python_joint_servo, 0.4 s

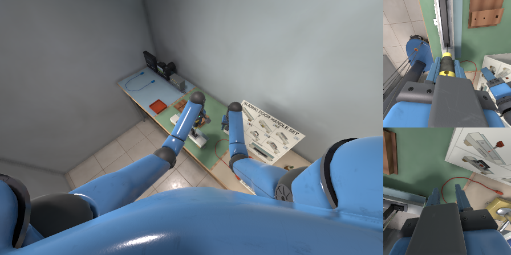R joints 10 18 80 0 -99 9, 541 -300 893, 0 0 -100, -33 -94 0, 40. L joints -33 33 75 0 -109 57, 535 -80 998, 0 0 -100, 40 -92 0, 33. Torso joints 774. Base. Camera 98 -7 1684, 51 -5 -86, -10 -100 0
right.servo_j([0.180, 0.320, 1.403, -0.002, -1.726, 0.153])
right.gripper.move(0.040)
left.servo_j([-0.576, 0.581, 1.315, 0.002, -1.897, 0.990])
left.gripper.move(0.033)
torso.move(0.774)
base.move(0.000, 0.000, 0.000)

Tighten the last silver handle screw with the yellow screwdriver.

left.servo_j([-0.577, 0.589, 1.301, 0.003, -1.891, 1.881])
left.gripper.move(0.023)
